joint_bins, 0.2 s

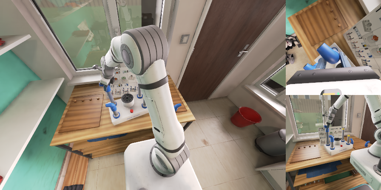R joints -26 24 101 18 41 -51, 558 295 289, 14 30 -94, 91 -42 0, 41. Torso joints 521. Base. Head -12 49. Camera 0 134 790, 65 -13 -75, -20 -98 0

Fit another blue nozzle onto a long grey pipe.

128 129 130 129 126 127 67 128 128 128 128 128 128
